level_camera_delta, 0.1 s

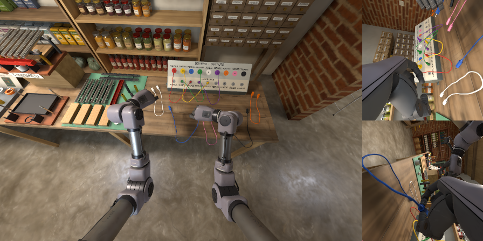R 87 605 358, -21 72 67, -98 -19 -10, 2, tips 15 34 108, 22 57 110, 5 45 63, -12 43 55, -28 41 50. L -183 542 408, -22 71 67, -88 16 -45, 12, tips 15 -27 109, 23 -65 110, 5 -44 74, -11 -40 66, -27 -38 60. Base. Head 0 63. Camera 1538, 0 89 45, 100 0 0

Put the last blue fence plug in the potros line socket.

R501508502508496496498t503510495i499491495m500500500r500500500l500500500 L495501504504500504500t500501500i500499500m500500500r500500500l500500500 B500500500
